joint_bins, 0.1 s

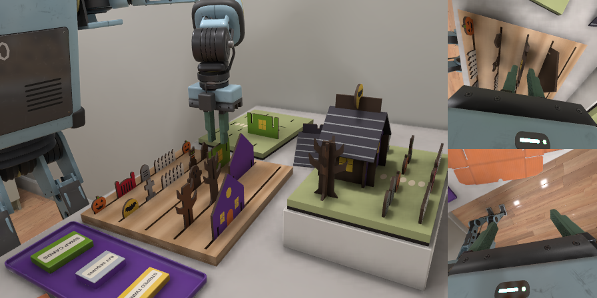R joints 68 102 -48 119 -82 90 -160, 310 -507 1057, 0 0 -100, 0 -100 0, 110. L joints 112 52 -116 111 84 -69 162, 434 274 900, 0 1 -100, 97 23 0, 22. Torso joints 477. Base. Camera 1026 -334 1235, -63 67 -40, 74 67 -5

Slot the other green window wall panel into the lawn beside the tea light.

128 128 128 128 128 128 128 255 124 127 127 126 125 131 128 50 128 128 128 128
